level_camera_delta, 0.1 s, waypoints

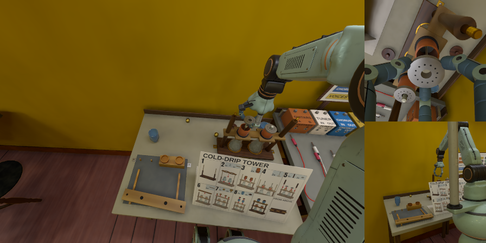R 297 507 403, 0 100 1, 14 -1 99, 44, tips 0 -29 146, 27 16 146, -25 14 146. Base. Head 6 52. Camera 1516, 0 79 61, 100 0 0

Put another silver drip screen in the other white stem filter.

R500500503500495500486t500513496i484491494m517490493 B500500500 E500498
